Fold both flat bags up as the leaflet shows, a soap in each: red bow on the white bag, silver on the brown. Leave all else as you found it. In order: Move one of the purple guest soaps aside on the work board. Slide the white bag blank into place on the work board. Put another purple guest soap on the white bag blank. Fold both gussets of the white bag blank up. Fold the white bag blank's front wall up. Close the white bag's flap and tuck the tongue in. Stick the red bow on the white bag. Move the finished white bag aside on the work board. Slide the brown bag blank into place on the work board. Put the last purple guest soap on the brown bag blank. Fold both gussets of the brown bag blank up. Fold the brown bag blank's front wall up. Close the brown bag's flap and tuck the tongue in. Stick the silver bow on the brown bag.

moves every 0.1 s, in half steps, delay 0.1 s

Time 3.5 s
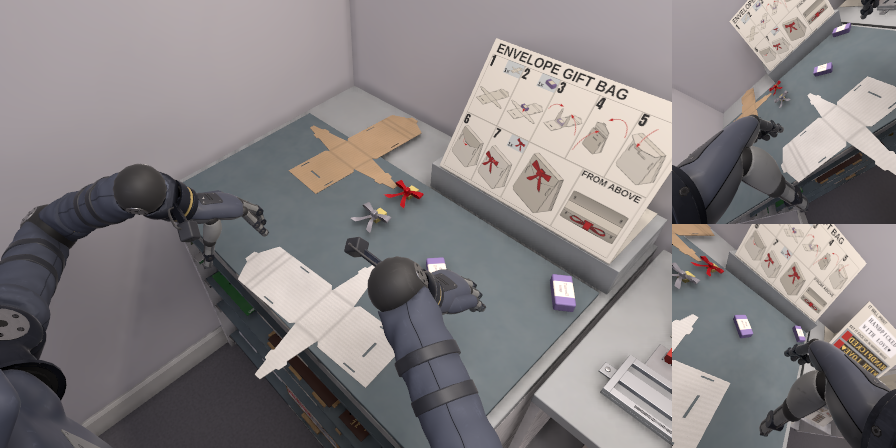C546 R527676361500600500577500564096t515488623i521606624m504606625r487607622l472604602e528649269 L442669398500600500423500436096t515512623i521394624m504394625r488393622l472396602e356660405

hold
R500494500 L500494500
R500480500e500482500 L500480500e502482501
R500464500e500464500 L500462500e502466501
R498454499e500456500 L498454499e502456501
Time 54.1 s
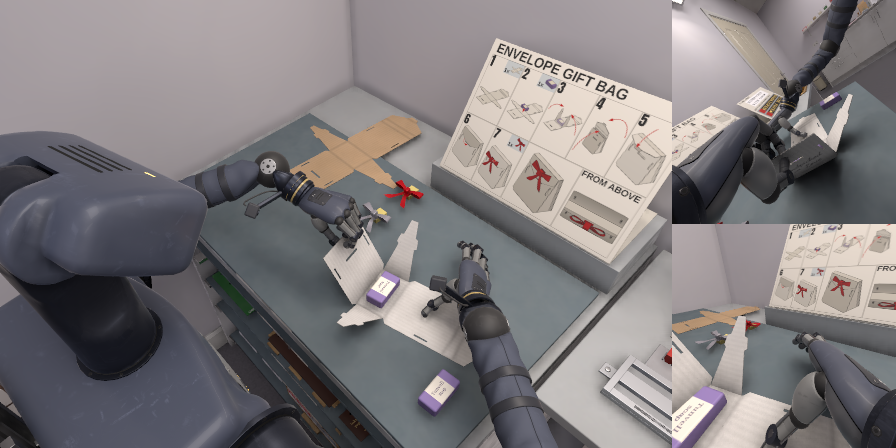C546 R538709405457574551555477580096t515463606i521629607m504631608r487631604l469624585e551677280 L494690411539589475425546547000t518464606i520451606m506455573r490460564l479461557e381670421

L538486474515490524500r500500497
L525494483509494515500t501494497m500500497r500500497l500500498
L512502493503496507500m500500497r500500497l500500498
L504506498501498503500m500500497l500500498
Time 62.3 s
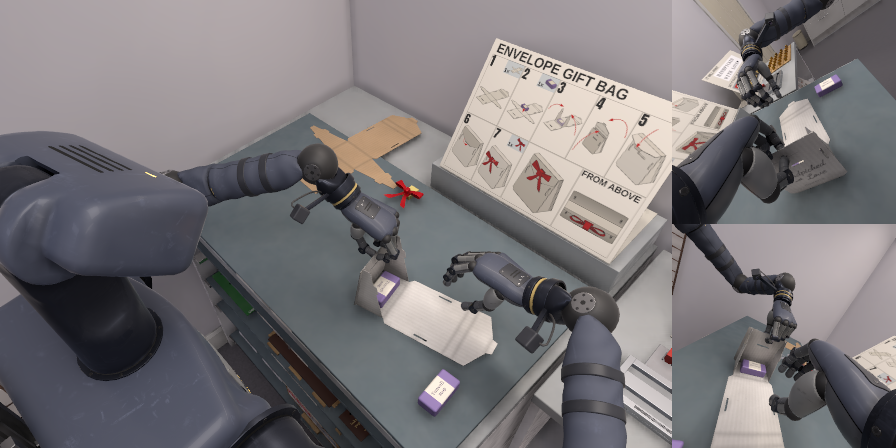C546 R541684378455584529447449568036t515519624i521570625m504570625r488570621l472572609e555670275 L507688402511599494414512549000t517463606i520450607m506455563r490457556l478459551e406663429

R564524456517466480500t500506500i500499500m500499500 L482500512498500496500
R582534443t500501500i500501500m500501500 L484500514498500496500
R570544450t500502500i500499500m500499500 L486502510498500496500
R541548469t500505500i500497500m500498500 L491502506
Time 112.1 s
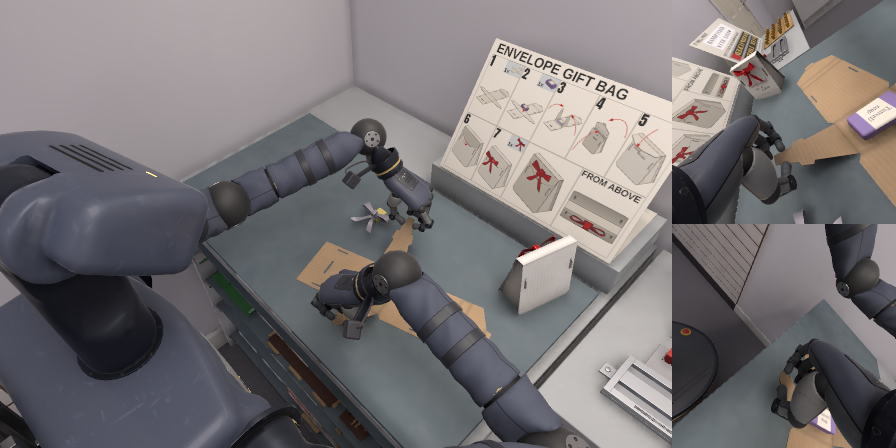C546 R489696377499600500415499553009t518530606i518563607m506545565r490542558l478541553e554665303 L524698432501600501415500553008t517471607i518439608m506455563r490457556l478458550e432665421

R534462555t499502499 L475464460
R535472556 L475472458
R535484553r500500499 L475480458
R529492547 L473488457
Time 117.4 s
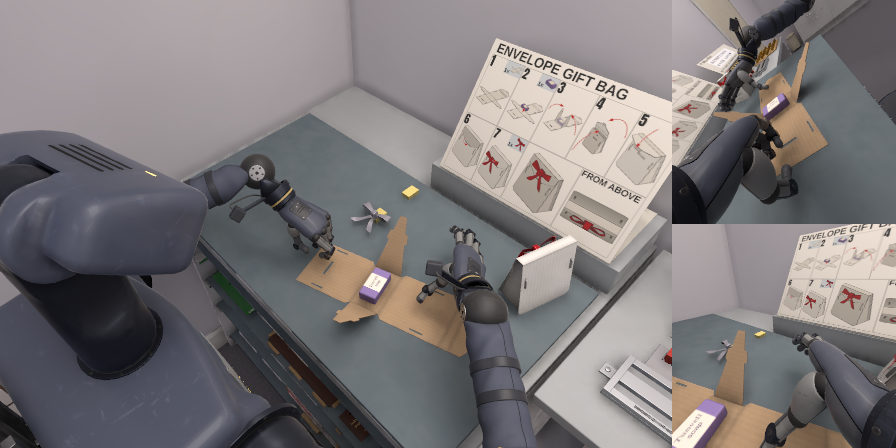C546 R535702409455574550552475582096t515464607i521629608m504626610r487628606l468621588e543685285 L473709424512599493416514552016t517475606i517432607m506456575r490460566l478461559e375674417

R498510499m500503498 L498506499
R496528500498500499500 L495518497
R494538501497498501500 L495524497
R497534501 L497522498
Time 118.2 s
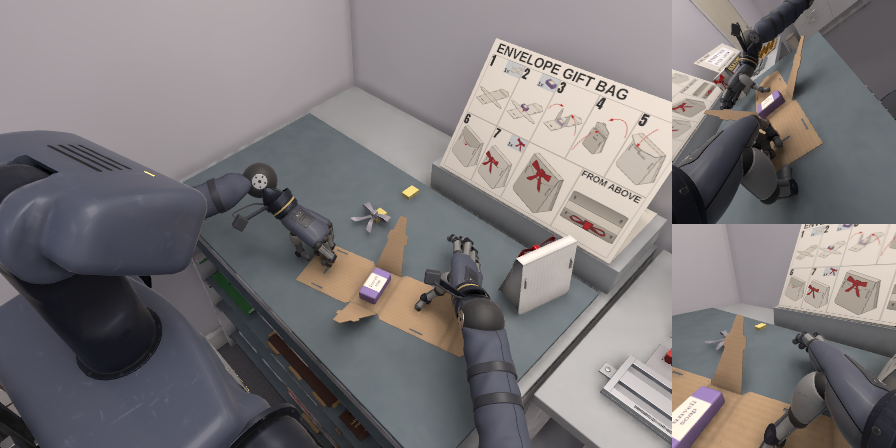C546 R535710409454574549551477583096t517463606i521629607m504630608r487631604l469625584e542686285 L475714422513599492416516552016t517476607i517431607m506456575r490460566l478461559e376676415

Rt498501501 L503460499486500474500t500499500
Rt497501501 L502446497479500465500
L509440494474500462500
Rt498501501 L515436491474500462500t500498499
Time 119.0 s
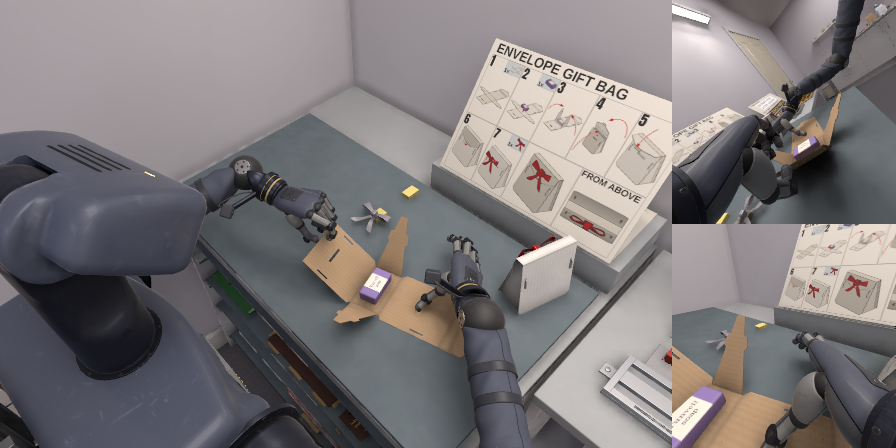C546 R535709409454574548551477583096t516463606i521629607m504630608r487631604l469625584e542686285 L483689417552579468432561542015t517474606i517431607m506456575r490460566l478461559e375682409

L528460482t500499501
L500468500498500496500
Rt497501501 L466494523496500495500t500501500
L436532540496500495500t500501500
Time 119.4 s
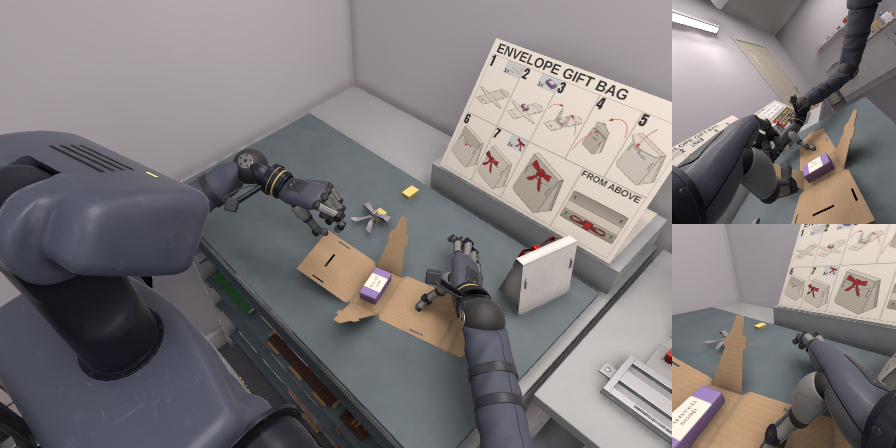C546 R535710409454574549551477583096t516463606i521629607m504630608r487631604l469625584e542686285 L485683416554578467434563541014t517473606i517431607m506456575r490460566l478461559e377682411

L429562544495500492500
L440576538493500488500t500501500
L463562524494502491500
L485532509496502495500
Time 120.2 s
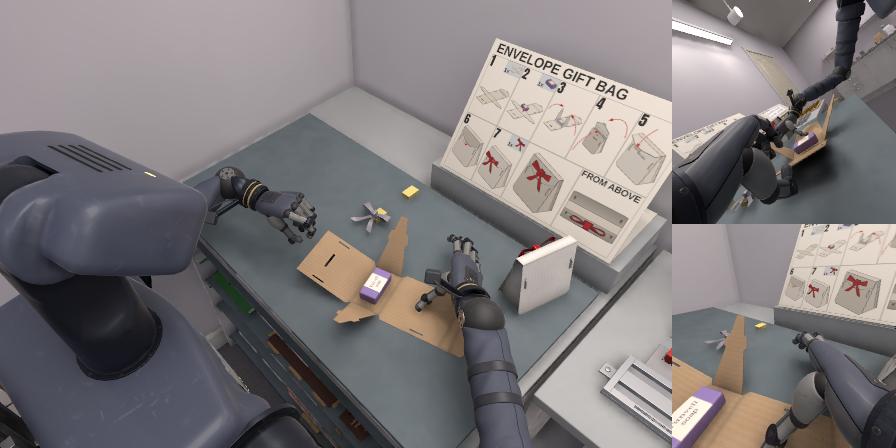C546 R535709409454574549551477583096t515463606i521629607m504630608r487631604l469625584e542686285 L471697425560571463439570538015t517475606i517431607m506456575r490460566l478461559e371685403

L504542500499500497500t500496500i500504500e507510493
L515538491t501495500
L527522484i501505500
L531512482i500505500
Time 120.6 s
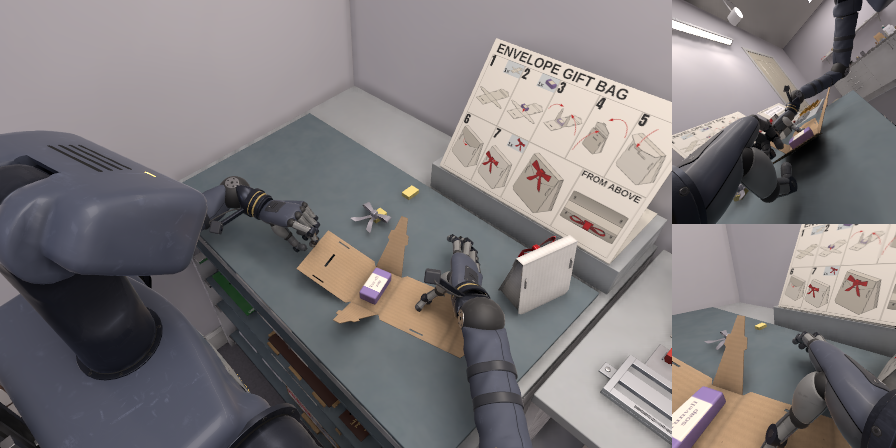C546 R535709409454574548551477583096t515463606i521629607m504630608r487631604l469625584e542686285 L474704423560570463440571537009t518470606i518435608m506456575r490460566l478461559e373688402

L527508484t500499500i501505500
L519498489t500498500i501505500
Rt497502502 L512486493501500503500t500497500i501505500
L512474493502500504500t500497500i500505500
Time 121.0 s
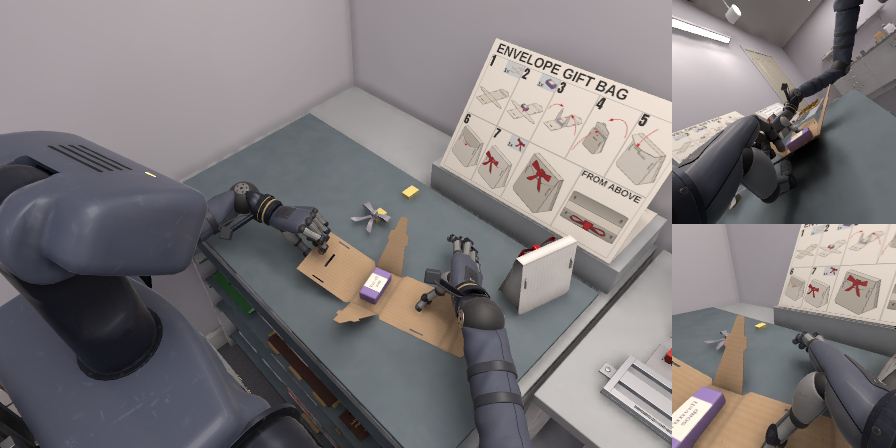C546 R535709409454574549551477583096t515463606i521629607m504630608r487631604l469625584e542686285 L478704420560571463440570538004t518468606i519442608m506456575r490460566l478461559e375689402

L515466491503500507500t500497500i500505500
L519462489505500508500t500497500i500505500
L522464488506500509500t500497500i501505500
L526468486507500512500t500496500
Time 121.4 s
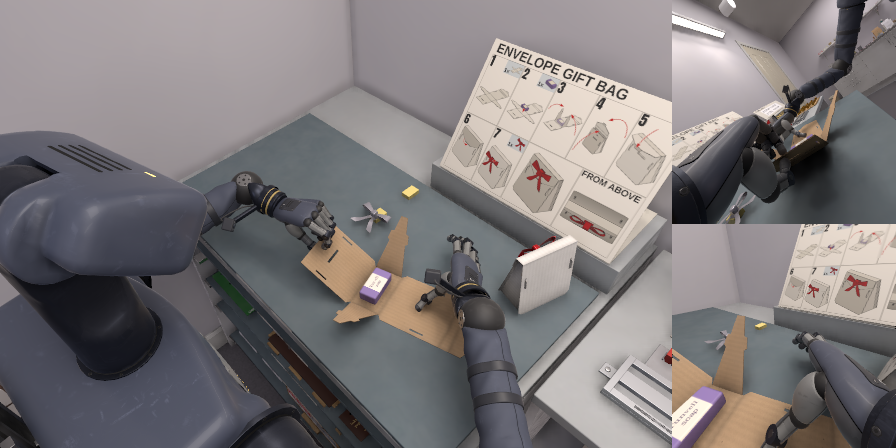C546 R535709409454574548551477583096t515464606i521629607m504630608r487631604l469625584e542686285 L481698418556575465437566540000t518465606i519447608m506457574r490460566l478461559e376687404

L527470484507498514500t500496500
Rt498502502 L531470482510496518500t500500499i500501499
L532472480512492522500t500498498i500503498m500500498r500500498l501500499
L535476479515492524500t501497497i501504497m500500497r500500497l501500497
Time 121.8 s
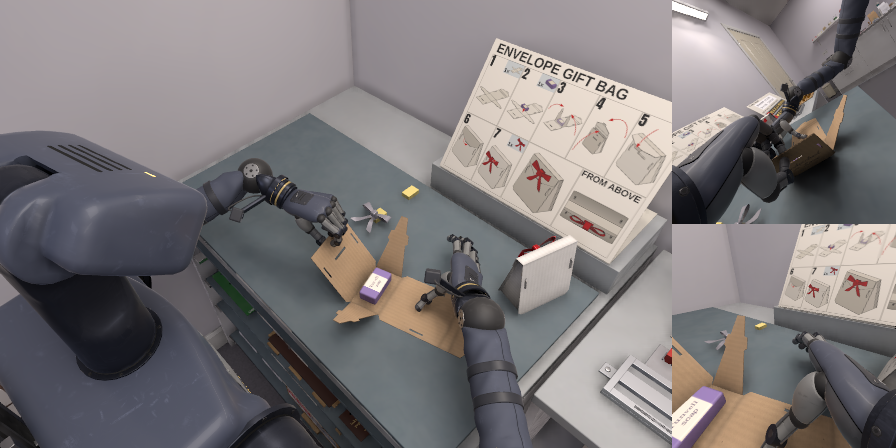C546 R535709409454574548551477583096t515464606i521629607m504630608r487631604l469625584e542686285 L487691414546585473427553542000t517464606i519450607m506456574r490460566l479461559e379681412

L536480478514492526500m500500497r500500497
L538484477514490526500t501494498i501504498m500500497r500500497l501500497
L536488478513490525500i500503499m500500497r500500497
L524494485509494515500m500500497r500500497l500500498
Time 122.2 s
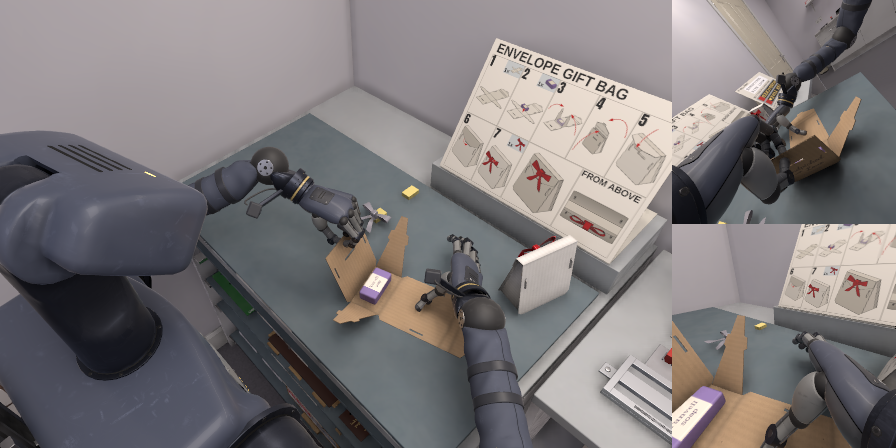C546 R535709409454574548551477583096t515464606i521629607m504630608r487631604l469625584e542686285 L494688411532593484417536542000t518465606i521452606m506455572r490460562l479460556e385677417

L512500493503498507500m500500497r500500497l500500498
Rt497502501 L504506498m500500497r500500497l500500498
L504508498501500503500m500500497r500499497l500499498
Lm500500497l500499498
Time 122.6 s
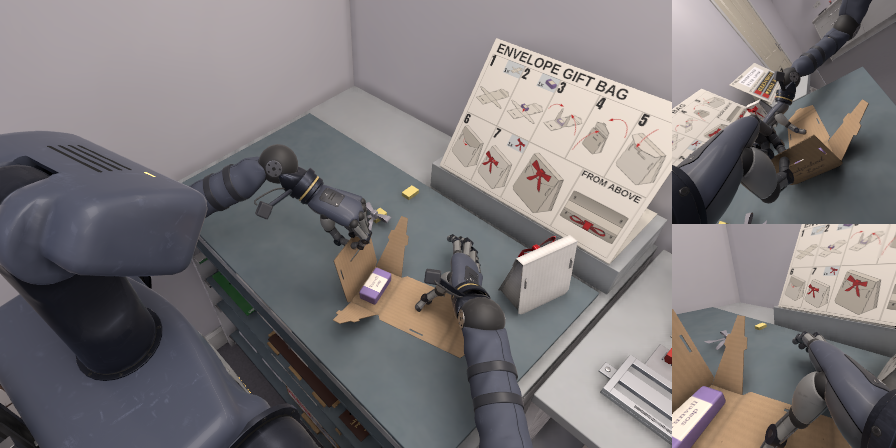C546 R535709409454574548551477583096t515464606i521629607m504630608r487631604l469625584e542686285 L496688409527596487414530542000t517463606i519451607m506455567r491460558l479460553e390676420

Rt497502502 L503506499500500500500
Lm500500497r499499499l500499499
hold
R495502497
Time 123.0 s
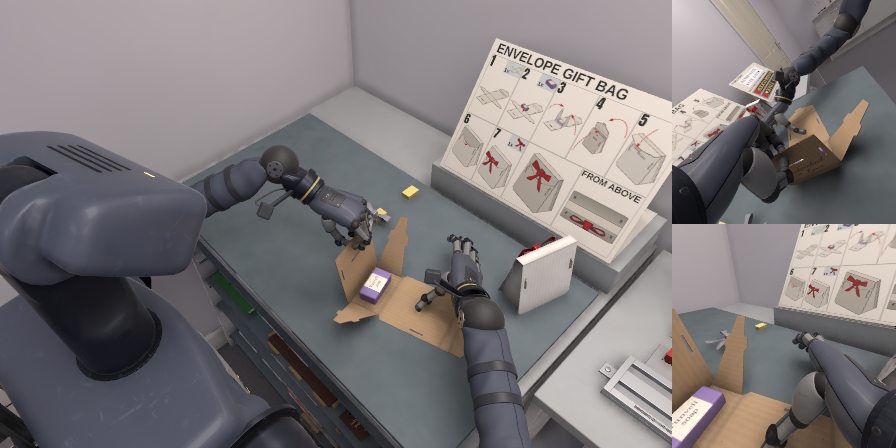C546 R535709409454574549551477583096t515464606i521629607m504630608r487631604l469625584e542686285 L496688409527596487414530542000t517463606i519450607m506454564r490459557l478459551e390676420

R476486478502500501500 Lt501496498m500500499r500499499
R453472455502500504500
R436470440502500504500t501500499
R428478435501500506500t502499498e481516440
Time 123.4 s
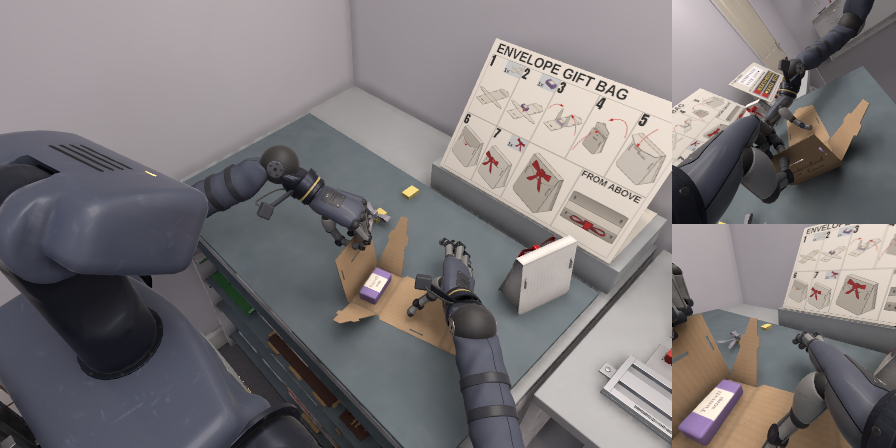C546 R526705401453573549551478583096t512465608i521629607m504630608r487631604l469625584e540689277 L496688409527596487414530542000t517463606i519450607m506455563r490458556l478459551e390676420

R427484432500498507500t502498499e480514439
R427486432500498507500e474514441
R426486431500498507500t501499500
R429486437500498507500
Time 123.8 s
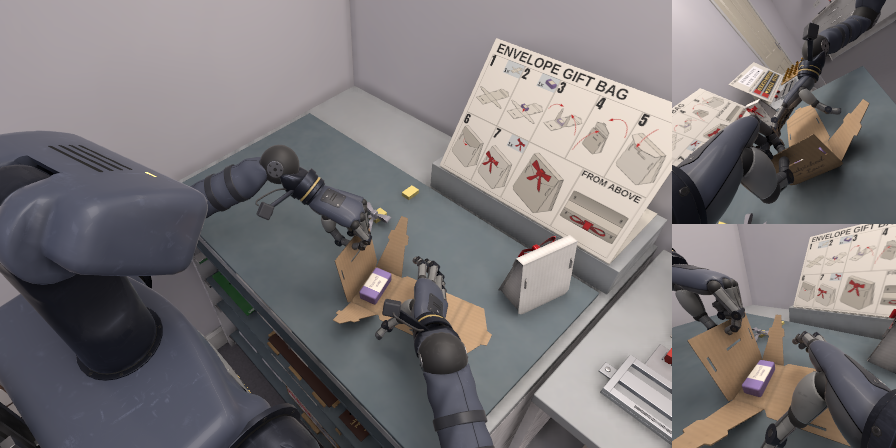C546 R510701386449571549552480583096t515464607i521629607m504630608r487631604l469625584e534692264 L496688409527596487414530542000t517463605i519450607m506455563r490458556l478459551e390676420

R441492469
R453498506
R457494534
R461482546
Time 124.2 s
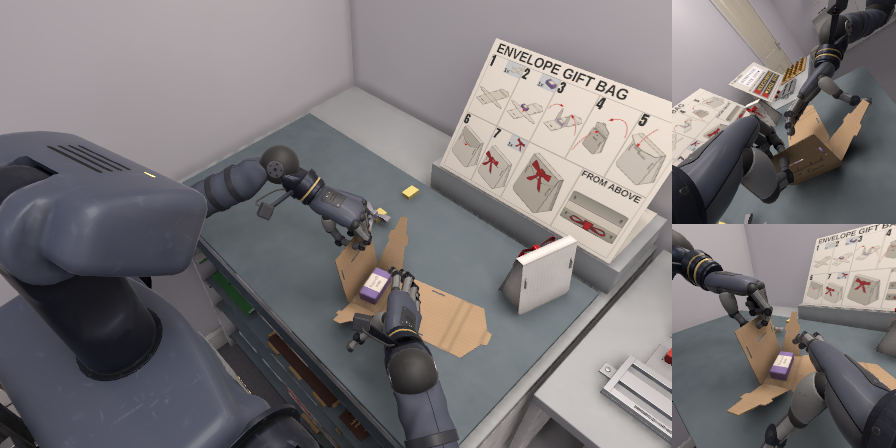C546 R500700383448570549552481583096t515463606i521629607m504630608r487631604l469625584e528696263 L496688409527596487414530542000t517463605i519450607m506455563r490458556l478459551e390676420

R486460548
R515444550499500502500
R535444556498500503500
R540454564495500504500
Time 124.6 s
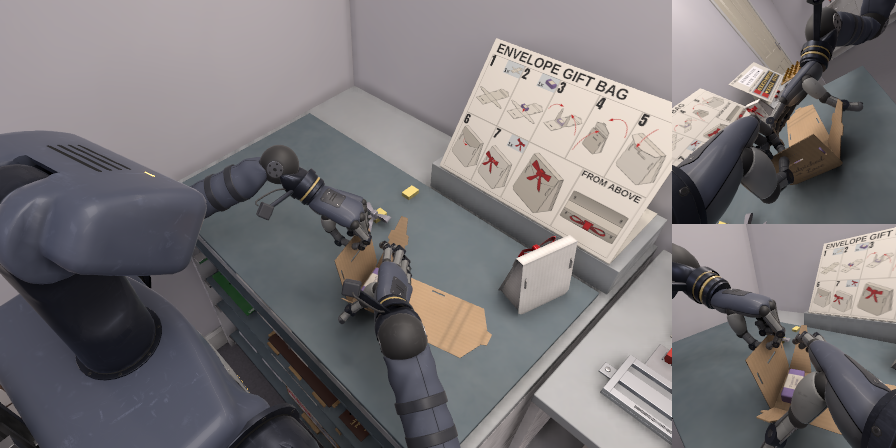C546 R500690396447569548552482584096t515463606i521629607m504630608r487631604l469625584e529697281 L496688409527596487414530542000t517463605i519450607m506455563r490458556l478459551e390676420

R544468569492500505500
R546480572493500503500
R545496574493500503500
R544510569492500505500
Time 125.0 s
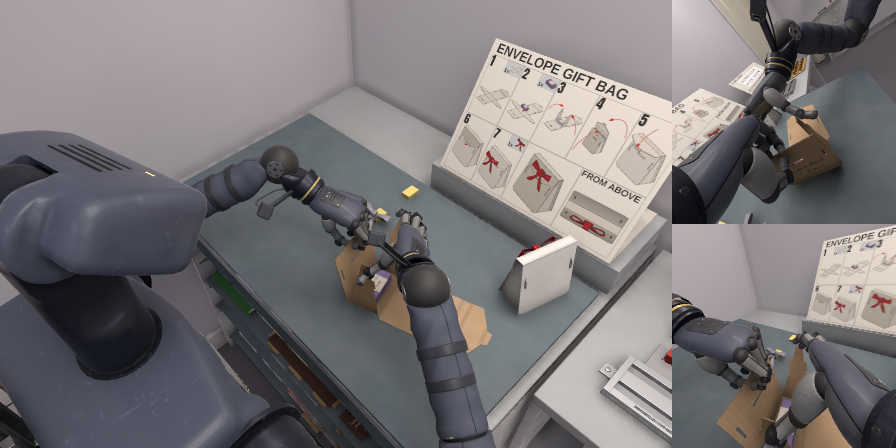C546 R508685409445570545552487584096t515463606i521629607m504630608r487631604l469625584e534692293 L496688409527596487414530542000t517463605i519450607m506455563r490458556l478459551e390676420

R527518543486500510500
R511520516480502513500 Lt501496499i501505497r500499500
R502522501476502515500
R499520497477500514500t500504504i500496504m500496504r500495504l501496505
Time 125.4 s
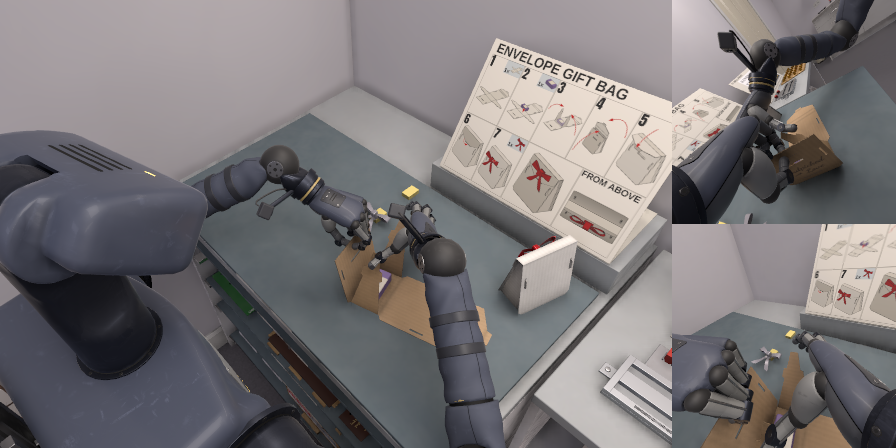C546 R512690416438570535552505585096t515463606i521629607m504630608r487631604l469625584e535687304 L496688409527596487414530542000t517463605i519451607m506455563r490457556l478459551e390676420

R499508490486500507500t500511509i500488510m500488510r500488510l503490511
R496496481497500501500t500512509m500488510r500488510l502489511e510498488
R494492477504500498500t500510507i500488509m500488509r500488509l501489510
R494490477504500498500t500506504i500490507m500490507r500494504l500495504
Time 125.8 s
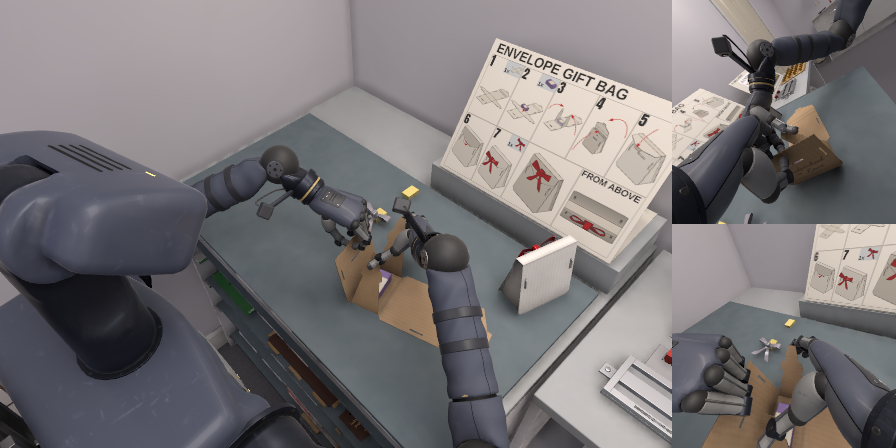C546 R511690413436570531552510585096t515475616i521617617m504617619r488618616l472613596e537686303 L496688409527596487414530542000t517463605i519451607m506455563r490457556l478459551e390676420

R495490478504500498500t500504502i500495503m500494503r500494504l500495503
R495490478505500496500t500504502i500496502m500496502r500495503
R492492478508500495500t500505503
R492496478512500493500t500499499i500498501
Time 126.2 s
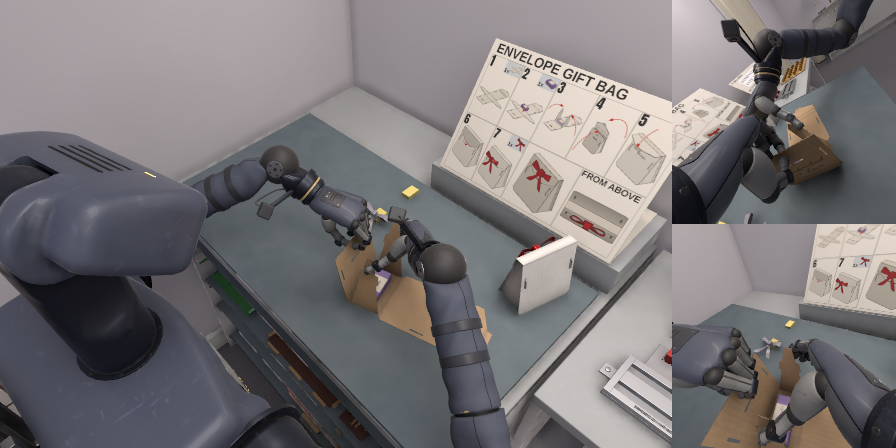C546 R510688408438571534553505585096t515481620i521611622m504610623r488611620l472605602e537688298 L496688409527596487414530542000t517463606i519451607m506455563r490457556l478459551e390676420

R494498480514500493500t500496497i500498501
R491498480514500493500t500502501i500499500
R491498480513500491500t500504502
R491498480513500491500i500501500
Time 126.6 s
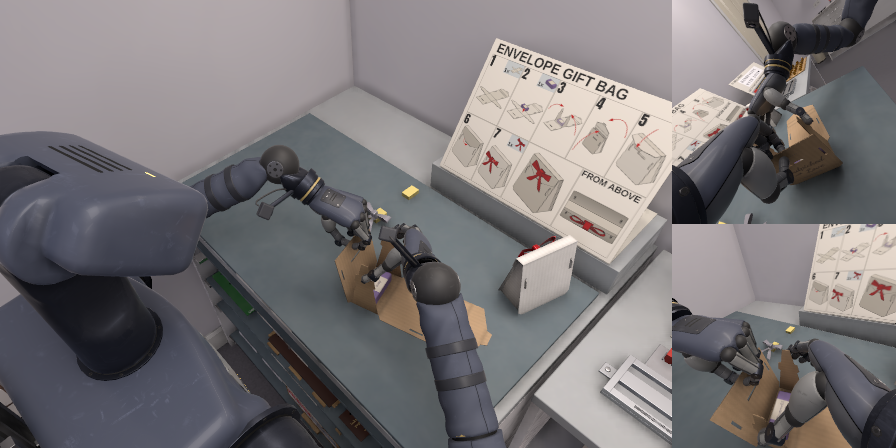C546 R508687404443571541553493585096t515482620i521609622m504610623r488610620l472605602e536691291 L496688409527596487414530542000t517463606i519451607m506455563r490457556l478459551e390676420

R494498484510500495500
R497498491508500495500
R499498494i500499500
R498500499
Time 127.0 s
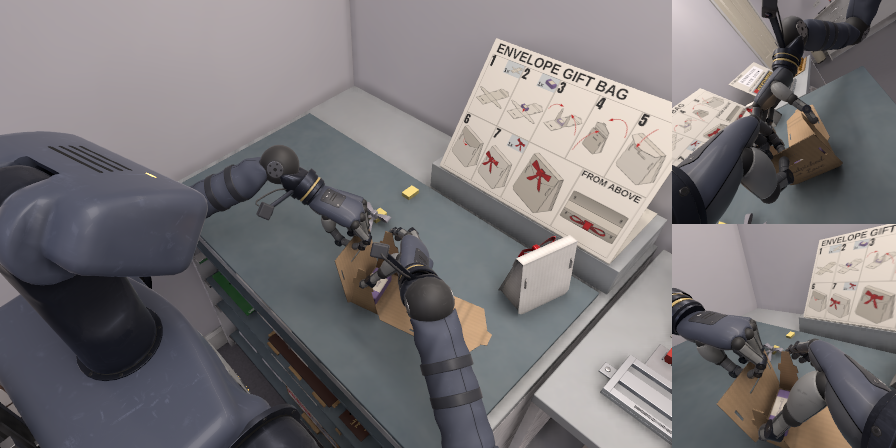C546 R507686401445570545552486584096t515484620i521610622m504610623r488610620l472605602e535692287 L496688409527596487414530542000t517463606i519451607m506455563r490457556l478459551e390676420

hold
hold
R502500501 L504504500501500503500
L508504498502500504500
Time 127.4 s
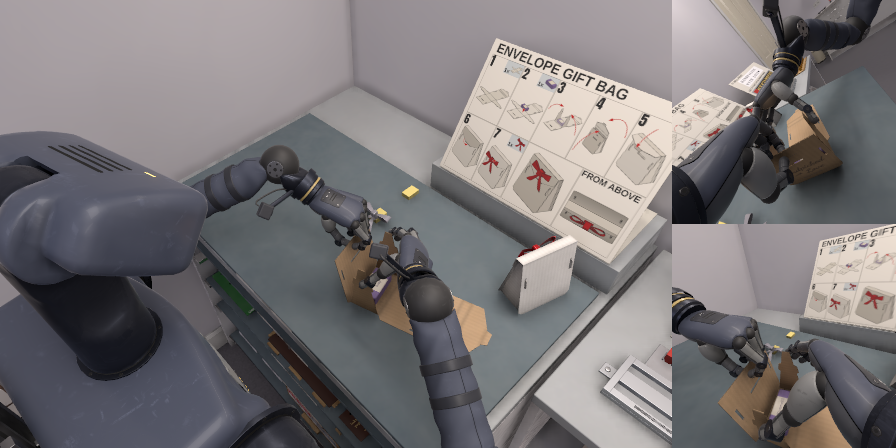C546 R507687401445570545552487584096t515484620i521609622m504610623r488610620l472605602e535692288 L496688409526596487414529542000t517463606i519451607m506455563r490457556l478459551e391676420

R503500502499500502500 L514504493503500507500
R502500504 L518504490505500510500
R502500504 L521504490504500512500t500497500i501505496
L521504490505500510500
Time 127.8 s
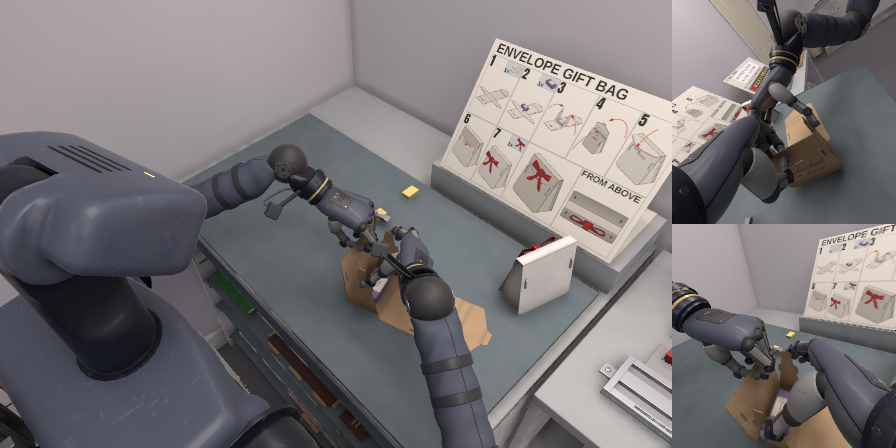C546 R507687402445570545553487584096t515484620i521609622m504610623r488610620l472605602e535692288 L500688407520598490412522543000t518463606i520451607m506455563r490457556l478459551e397675422

L518506490505500510500
L517506492505500508500
L517506492503500507500
L514506493503500507500
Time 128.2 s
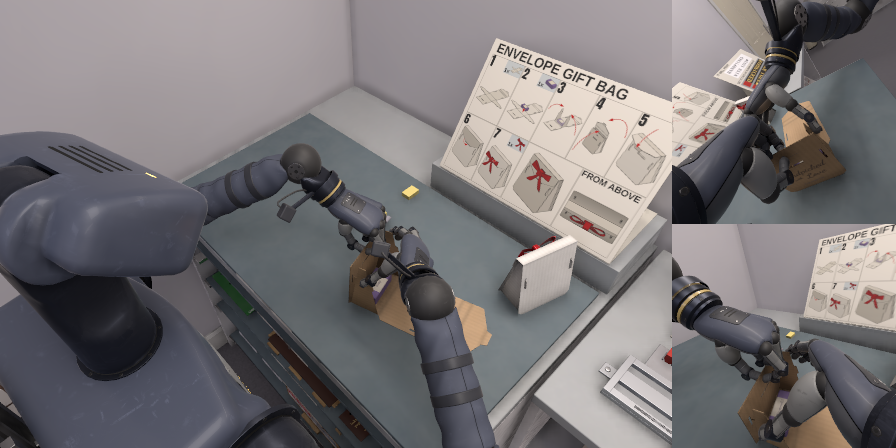C546 R508686402445570545553487584096t515484620i521609622m504610623r488610620l472605601e535692288 L503688405514599494411516543000t517464606i520451606m506455563r490457556l478459551e402674422

L510506495501500506500
hold
hold
hold
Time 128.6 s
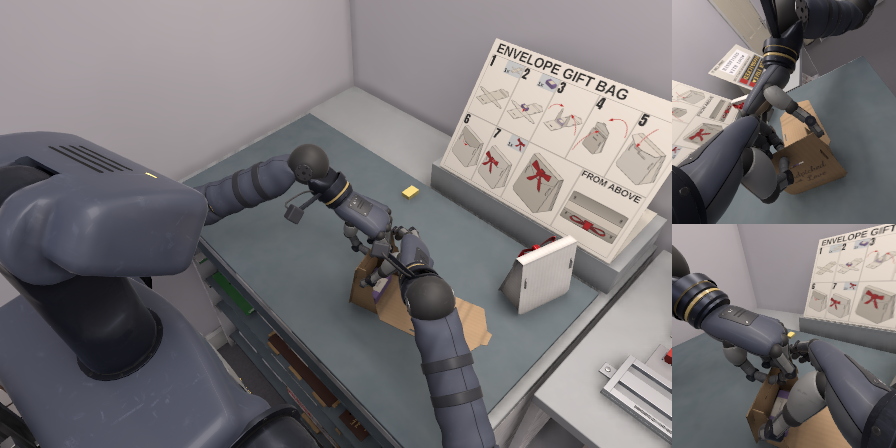C546 R507686402445570545553487584096t515484620i521609622m504610623r488610620l472606601e535692288 L504688404511599495411512543000t517464606i520451606m506455563r490457556l478459551e406673423

R515482491497500501500r500501499l500502499
R534466481494500501500t500502502i500498502m500496502r500495501l500496503
R554462468492490502500t500510504i500490504m500488502r500488502l500490505
R565470461494478498500t500512503i500488503m500488501l500491505
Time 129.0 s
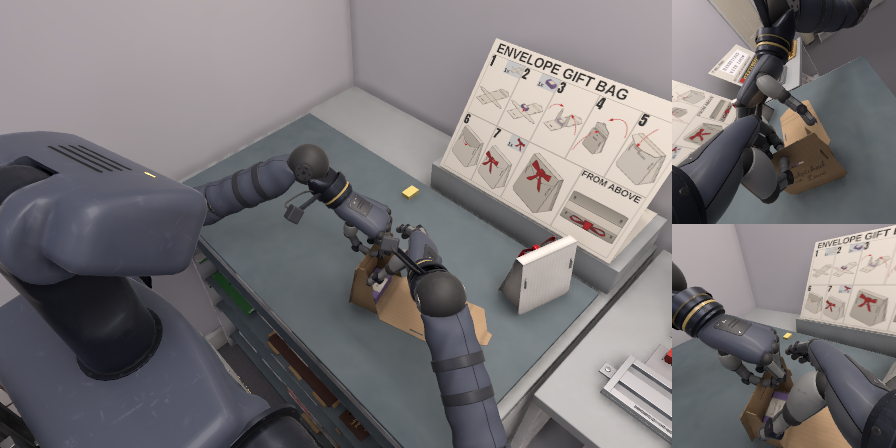C546 R513681398443571541550491586096t515487622i521606624m504605625r488604621l472601604e541687286 L504688404511599495411512543000t517464606i520451606m506455563r490457556l478459551e406673423

R560484465506464487500t500511502i500490501m500488500r500489501l500496502 Lt501495498i501505497
R547500475521454478500i500489500m500488500r500488500
R539508480529448473500t500504500i500488500m500488500r500489500l500492503
R536510481530448472500t500511500i500488500m500488500r500489500l500488502
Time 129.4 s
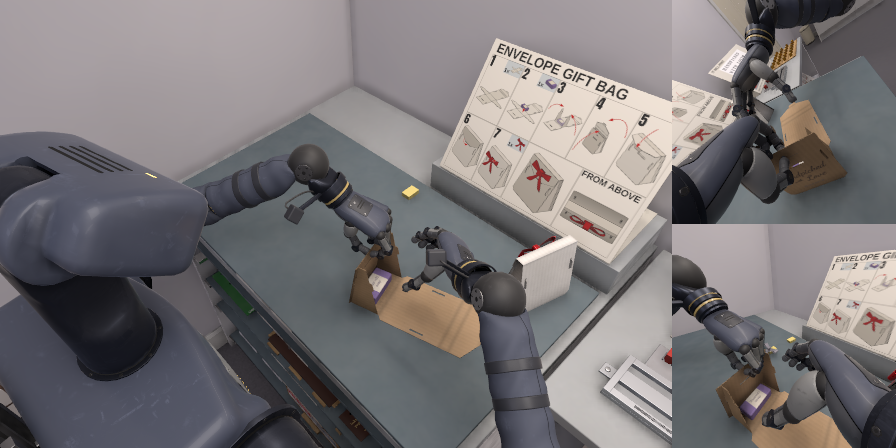C546 R523680392442575532525479595079t515497624i521592625m504590625r488591622l473595607e548681280 L504688404511599495411512543000t517464606i520451606m506455563r490457556l478459551e406673423

R536510481530448472500t500512500i500488500m500488500r500488500l500487501
R535512479530448472500t500511500i500488500m500488500r500488500l500490500
R536510478530448472500t500511500i500488500m500489500r500488500l500489500
R535510479528448471500t500511500i500495500m500495500r500495500l500495500 L499504502
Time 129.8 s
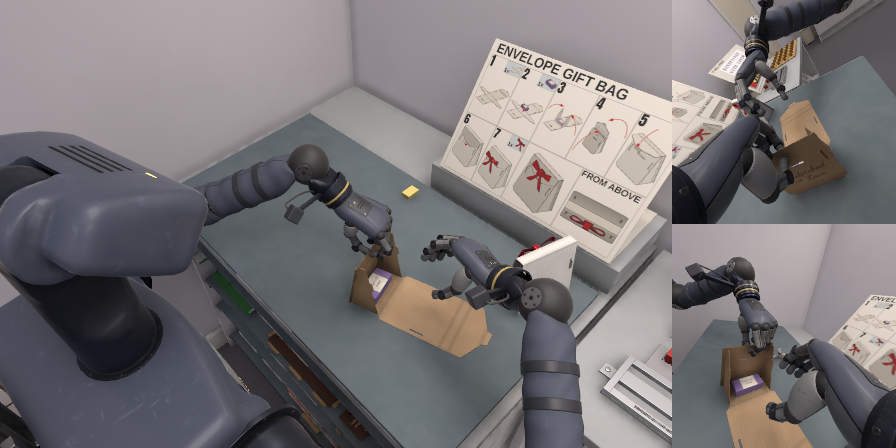C546 R531682387447580528482458589050t515511625i521576626m504575625r488576622l473579609e550679279 L504688404511599495411512543000t517464606i520451606m506455563r490457556l478459551e406673423

R535510479528448471500t500510500i500496500m500496500r500496500l500496500 L498502503
R536512478528446471500t500500499m500499500l500498500 L494502506498502499500
R540514475530448472500t500503499i500494499m500497499 L487500509499502497500
R549516472526452474500t500501500i500499500m499500500 L482500512498502496500
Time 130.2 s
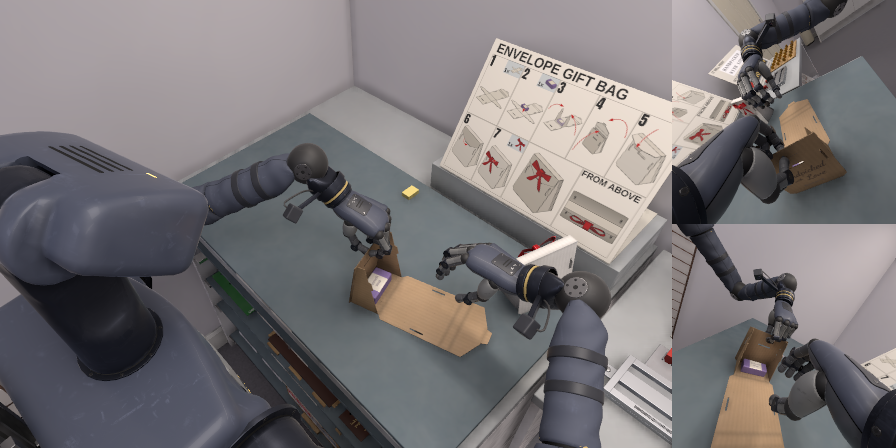C546 R540685381455585526438449559035t515519624i521569625m504569625r488570622l473572609e551676287 L503688405512599494411513544000t517464606i520451606m506455563r490457556l478459551e404673423

R569524459515470484500t500505500i500499500m500499500 L482500512498500496500
R584534447504488493500t500502500i500502500m500500501 L484500511498500496500
R570544454t500502500i500499500m500499500 L487502509
R541546474t500506499i500497499m500498499 L491502506499500497500
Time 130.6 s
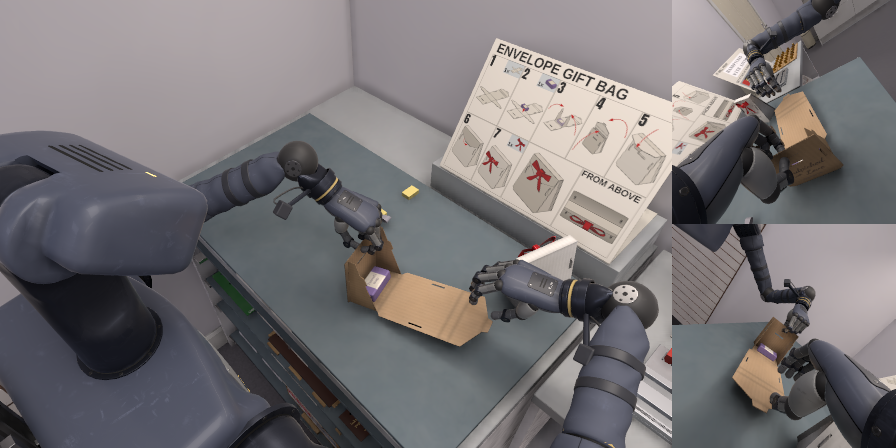C546 R555692372457586527427449546031t515523624i521568625m504569625r488570622l473572609e553673287 L500688407514599493411516544000t517464606i520451606m506455563r490457556l478459551e400673423

R515530491t500501500i499500500m500500499 L494502506498500499500
Ri500502500m500501500
hold
R500500500 Lt502495498i501504498
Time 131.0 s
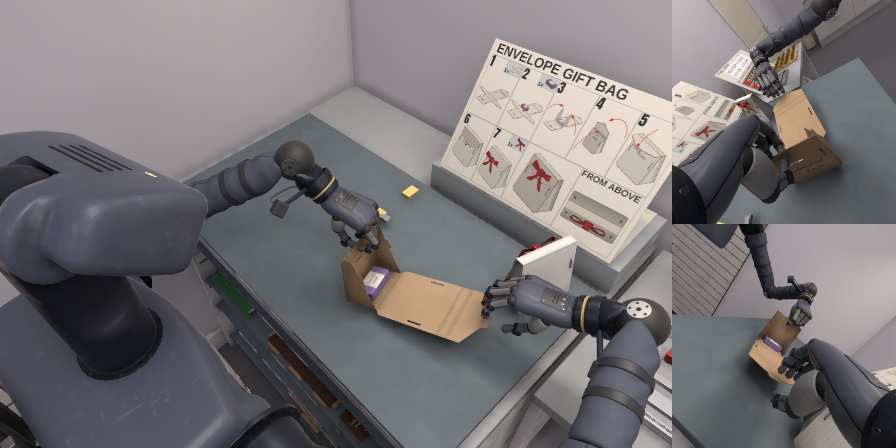C546 R557695371457587526427450546030t515524624i521569625m504569625r488570622l473572609e553673287 L499688408515599493412516544000t517464606i520451606m506455563r490457556l478459551e399673423

R499502502 Lt502494498i501505498
R487506509 Lt502490495i502508495m500501501l500500501
R472508513500502500500 Lt502487494i502510493m500501500
R466508519 L503502499t502487493
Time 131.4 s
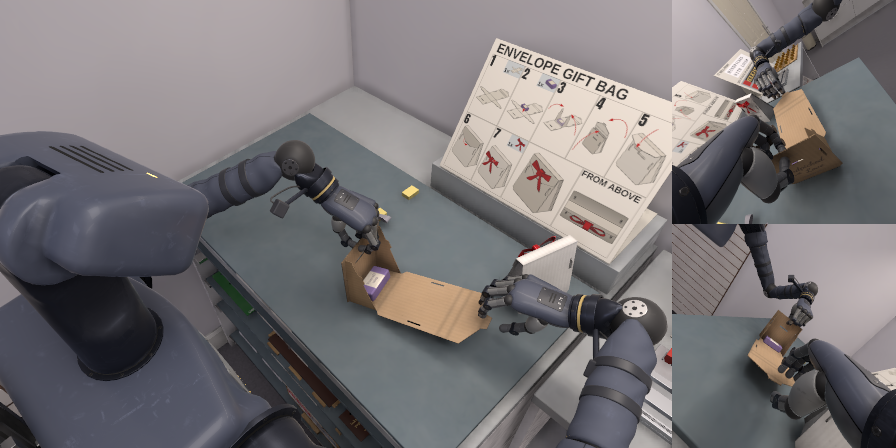C546 R554696372458587526427450547030t515524624i521569625m504569625r488570622l473572609e552675287 L499688408514599493412516544000t517464606i520451607m506455564r490457556l478458552e399673423

R469510518t500503500i500497500m500497500r500495500l500496500 L507502497502502501500i502511492l500500499
R484522511t500504500i500496500m500496500r500494500l500495500 L513502494
R499536502m500496500r500494500l500495500 L517502492501500503500
R507542497t500503500i500496500m500496500r500494500l500495500 L519504489502500504500
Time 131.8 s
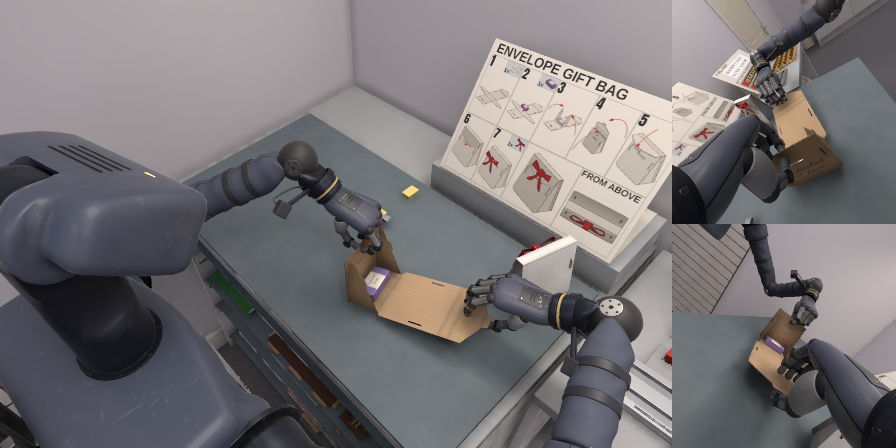C546 R551700374458587527427450547024t515527624i521566625m504566625r488565622l472568610e550677287 L501688407514599493412515545000t518464606i520451607m506456563r490457556l478458551e400673423

R508540495499500497500t500503500i500496500m500496500r500494500l500494500 L519504489502500504500t501490495i501509494
R504530498493500488500i500496500m500496500r500494500l500494500 L512504493501500503500t500496498i500503498
R499518502486500477500t500503500i500496500m500496500r500494500l500494500 L504498498497498501500t500501500i500499500
R496506502482500469500t499499500i500496500m500501500r500494500l500494500 L501468503489490498500t500502500i500498500
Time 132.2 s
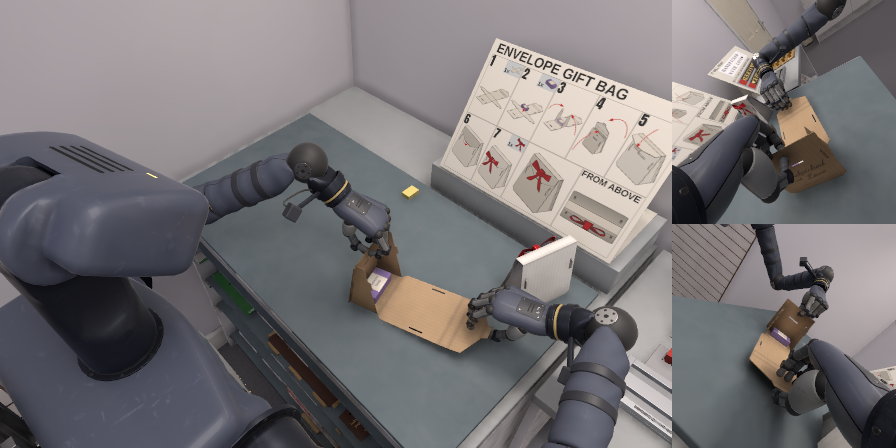C546 R552708374465591522424459549017t516530624i521561625m504561625r488557622l472560610e550678287 L504688405511599494411512544000t517464606i520450607m506456563r490457556l478459551e405673423

R496504502478500467500i500496500m500501500r500494499l500494500 L501440503477480495500t500504500i500497500
R499502502478500467500i500496500r500499499l500495500e518474502 L497446505464468493500t500505500i500496500e476498501
R499502502478500467500t501509498i500498499m500497499r500501499l500501500 L491474506455458492500t499511500i498485500m500501505r500502503l501501504
R497502501482500469500t502519495i499494497m500495498 L490492508450452492500t500509500i498485500m500500506r500501503l500501503
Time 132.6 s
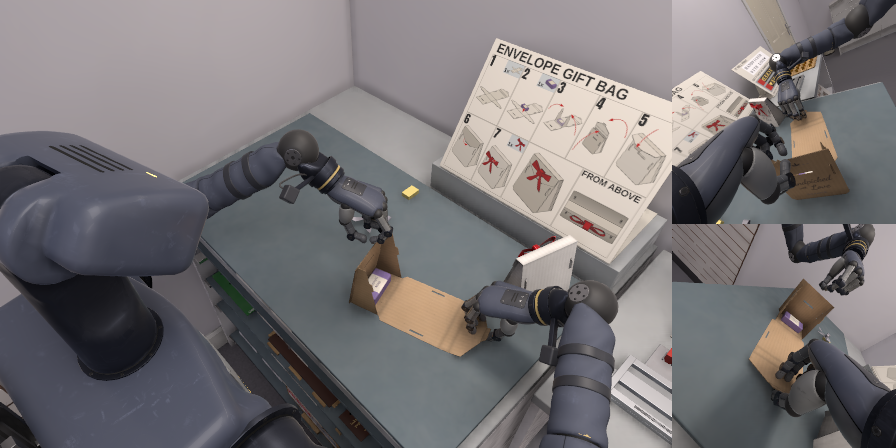C546 R552709374485598509417483553018t515527624i521558626m504562625r488553621l472554610e552674287 L504679405517596478406522524003t517469606i520446607m506456563r490457556l478459551e403672423

R497504501484500473500t502524492i499489495m501493498r500500499 L490498508450452489500t500503500i498490500m500500506r500502506l501502505
R501504498487500480500r500498499 L490504508450452489500m500500506r500500504l500500503
R503500499491500485500t501511496i500493498m500497499l500499500 L488508507450452492500r500500504l500500503
R501500498493500488500t501511496i500492497m500497499 L490512505450454492500m500500503r500500502l500500502
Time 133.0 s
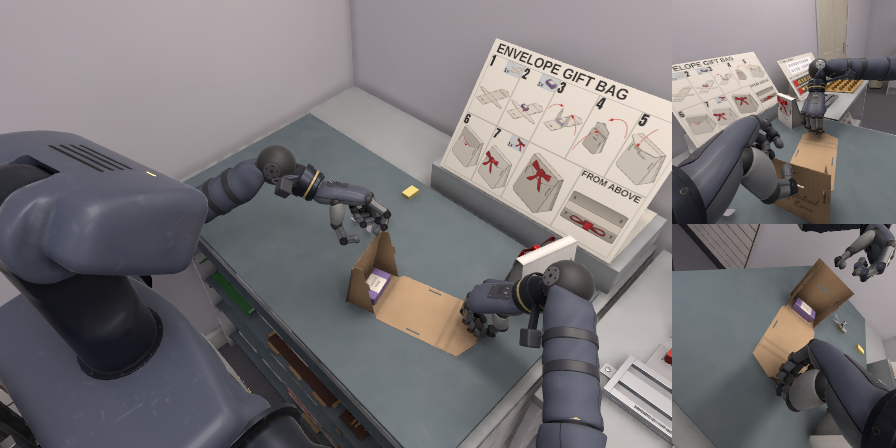C546 R553709373504600497416505554000t516542621i521554623m504556623r488553620l472556610e554670290 L502678406538579451408529475014t517474606i517433607m506456573r490459563l478460557e389681415

Ri500491497l501498500 L490516505452454490500r500500502
Rt501512495m500496499 L490522505449452491500m500500501l501500501
R500500500498500499500i499490497l500498500 L489524502449452491500r500501502l501500501
Rt501513495 L491528499450452492500e480560409
